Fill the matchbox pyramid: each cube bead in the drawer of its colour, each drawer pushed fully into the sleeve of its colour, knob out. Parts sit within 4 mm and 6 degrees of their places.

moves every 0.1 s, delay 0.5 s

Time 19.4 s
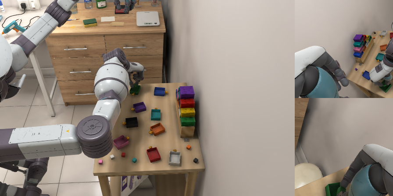C544 R483745534500600499579501562002t522542653i524574655m509555582e457691401 L472656572500600500416500555024t521464653i530419654m506420654e378682611

hold
Rt501499500i500501500
Rt500497500i499503500
hold
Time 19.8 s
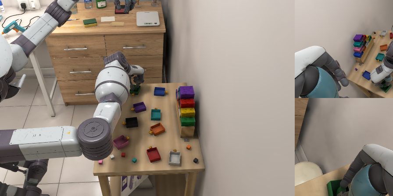C544 R483749533500600499579501562003t521542653i524574655m509555581e457694401 L472656572500600500416500555024t521464653i530419654m506420654e378682611

Rm500500502
Ri500502500
hold
Rt500498500i500502500
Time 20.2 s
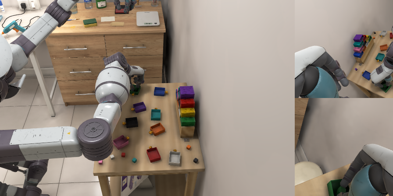C544 R483750533500600499579501562005t521540653i524576655m509555582e457694401 L472656572500600500416500555024t521464653i530419654m506420654e378682611

hold
Rt500501500i500500501m500499509
R500501500t500503500i500497500
R500502499500501500500t500503500i500496500
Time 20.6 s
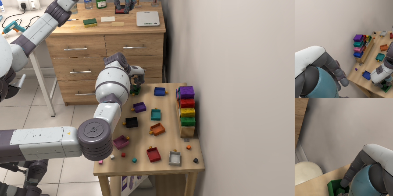C544 R483750533500600499579501562006t521539653i524577655m509555583e457694401 L472656572500600500416500555024t521464653i530419654m506420654e378682611

Rt500504500i501495500
Rt499500500i500498500
R500500499m500500498
R500500499500499500500t500501500i500498499
R500500500500492500500m500500498
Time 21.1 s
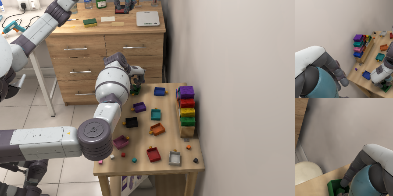C544 R483750533500600499579501562005t522540653i524577655m509554591e457694401 L472656572500600500416500555024t521464653i530419654m506420654e378682611

R500500501500483500500m500500498e501502492
R500500500500473500500
R500500500500467500500
R501499500501470501500e500509494
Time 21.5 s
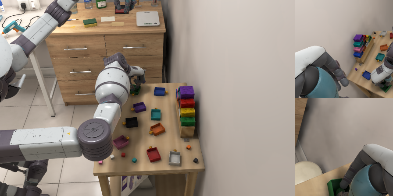C544 R483751533500600499579501561001t521542653i524573655m509554592e457695401 L472656572500600500416500555024t521464653i530419654m506420654e378682611

R500500500501476501500
R500500501501486501500
hold
R500500500500500500500
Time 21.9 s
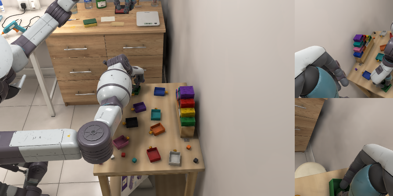C544 R483751533500600499568501573000t521542653i524572655m509554590e457696398 L472656572500600500416500555024t521464653i530419654m506420654e379683611

hold
hold
hold
Lt500506501i500493502m500504497
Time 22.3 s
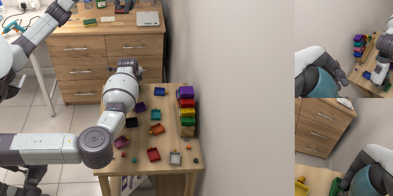C544 R483750533500600499533501594000t522543653i524571654m509554589e457699396 L472655572500600500416500555024t521464653i530419654m506420654e379683611

Lt500520503i498477504m501518483
Lt500532502i494464501m502525462
Lt500541497i493465497m502520448
Lt500531496i494474495m502508463
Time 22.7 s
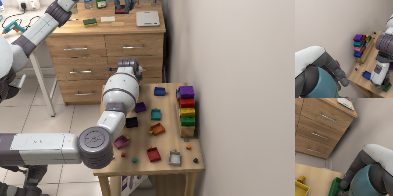C544 R483750533500600499533500594000t522543653i524572654m509554589e457699396 L472656572500600500416500555024t521464653i530419654m506420654e379683611

hold
Lm500500494
Lm500499495
hold
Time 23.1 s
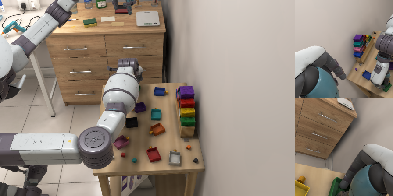C544 R483750533500600499533501594000t522543653i524572654m509554589e457699396 L472656572500600500416500555053t521489656i526389657m507443624e379683611

Lt501496501i500501500
R500495500 L500504498500499500500t501490502i500504502
R500488500t500499500i500501500m500500502 L501510494501498499500t500487501i500507501
R498479492500501500500t500496500i499506500m500500503 L502522487502497497500t500487500i500508500
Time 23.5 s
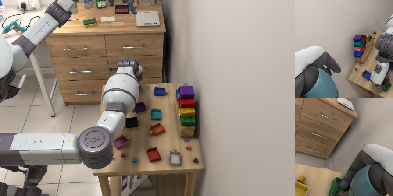C544 R483750533500600499533501594000t522543653i524572654m509554589e457699396 L472656572500600500416500555083t521513652i522372653m509446597e379683611

R495472482500502500500t500492500i499509500m500500503e499482482 L503534481504496496500t500488500i500509500
R492469468500504500500e498479469 L503543475505495496500t500489500i500509500
R489470456500506500500t500496500e496481458 L503547471505494495500t500489500i500510500
R488472450500507501500e493483452 L504550469505493494500t500489500i500511500e482513507
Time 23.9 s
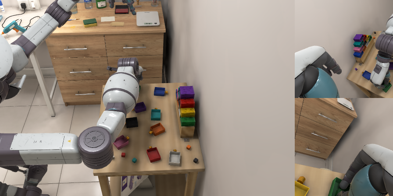C544 R483750533500600499533501594000t522543653i524571654m509554589e457699396 L472656571500600500416500554079t522509653i522375654m509445593e378683611

R488472449500507501500e490482452 L504550470505493494500t500489500i500511500e486510506
R487472449499507501500e488483453 L504551470506493495500t500490500i500510500e492510504
R487473449499507501500e486485453 L504552471506493496500t500491500i500510500e499510501
R488472449499507501500e484485454 L505551470506494495500t500492500i500511500
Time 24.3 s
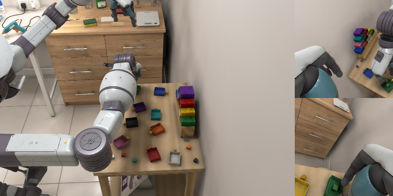C544 R481738523500600499537500593010t521536653i523580654m509554592e457693388 L473672563505600507413501548054t522491653i522388655m509445593e373688613

R488473449499507501500e482484456 L505550469506494495500t500492500i501511500
R487472449500507501500e479484455 L504551470506493496500t500492500i501511500
R487472449500507501500 L505551470506493496500t500491500i501511500
R487472449499506501500 L505551470507494496500t500492500i500505500
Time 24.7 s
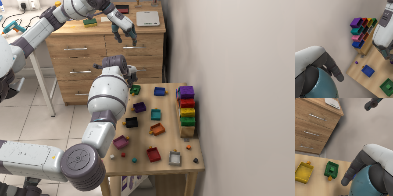C544 R476726502500600500547500589011t521535653i523580654m509554592e453686367 L476693550511598517408504539034t522478653i522402655m509445593e367693615

R488472449499506501500 L505551470507494496500t500497500i501505500
R487472449499507501500e471487460 L505549471507494497500t500497500i500502500e531518485
R487472449499507501500e470488461 L504545473507494497500t500498499i501505499m500500499
R487472449499507501500e468488463 L503534480505495497500t500501500i500501500m499500500
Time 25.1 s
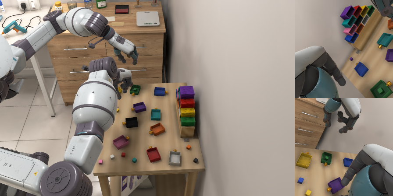C544 R472716483500600500554500584011t521535653i523580654m509554592e446679347 L478712540515596526405506531020t521470653i523414655m509446593e371698614

R488472449500507501500e466491463 L502522487503497498500t500499500i500501500
R487472449500507501500 L501511494t500493499i500506499m500500498
R487471449499507501500 L500504498501499500500t500501500i500499500m500500499
R487472449499507501500 Lt500501500m500500501
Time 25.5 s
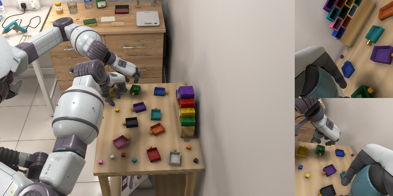C544 R466702459500600500563500577011t521535653i523580654m509554592e435675329 L481736526517591538403509522009t522463653i523421655m509446593e383706609

R488472449499507500500e464496472
R488472449499507500500e462496472
R487471449500507501500e464500475
R488471449500507501500e465500478
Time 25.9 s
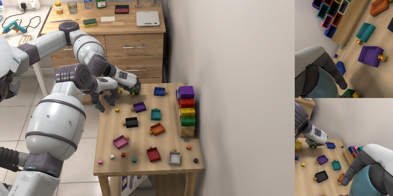C544 R461691437500600500571500570011t521535653i523580654m509554592e421672313 L481744522517589542402510518003t522459652i524426654m508445592e390710605

R488473448499507501500
R488472448499507501500
R488472449499507501500e477509486
R488473451499506500500e480509489
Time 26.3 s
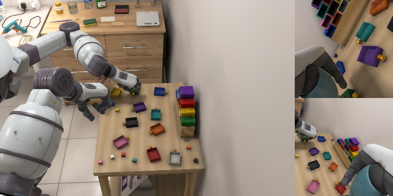C544 R456679415500600500578500563011t521535653i523580654m509554592e405671300 L481744522517589542402510518008t522462653i524422655m508445593e391711604

R489476455499506500500e481505491
R492480464499505501500e485502493
R495486477500503501500e489498496
R498494488e494499498
